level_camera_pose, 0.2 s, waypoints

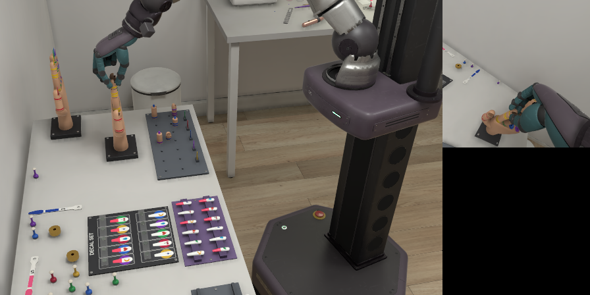R -258 635 1158, -3 100 0, -99 -3 -16, 5, tips 14 37 124, 25 56 126, 6 58 125, -10 40 63, -21 39 57. Base. Camera 1629, 1 58 81, 100 -1 0
R435659540497600500401497484005t500500500i500500500m500500500r500500500l500500500 B500500500

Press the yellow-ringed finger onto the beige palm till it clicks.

R436662540497600501401497484000t504526488i496486494m500488494r500500497l501501498
